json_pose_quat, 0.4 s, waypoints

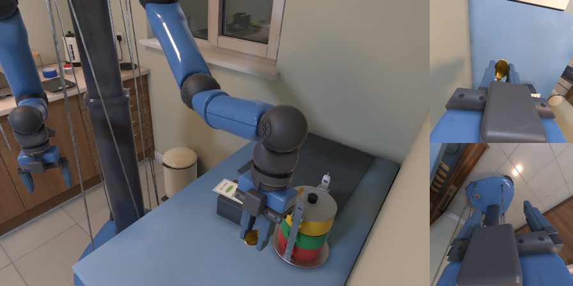R 270 -170 139, 0 0 -100, 0 -100 0, 94. L 716 298 282, 10 -15 -98, -85 -52 -1, 28. Base. Camera 1035 116 716, -81 25 -53, 28 96 3
{"right": {"position": [0.270, -0.170, 0.139], "rotation": [0.000, -1.000, 0.000, 0.000], "gripper": 0.094}, "left": {"position": [0.716, 0.298, 0.282], "rotation": [0.042, 0.869, -0.486, 0.080], "gripper": 0.028}, "base": [0.000, 0.000, 0.000]}

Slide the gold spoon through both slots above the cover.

{"left": {"position": [0.721, 0.296, 0.215], "rotation": [0.040, 0.870, -0.485, 0.083], "gripper": 0.020}}
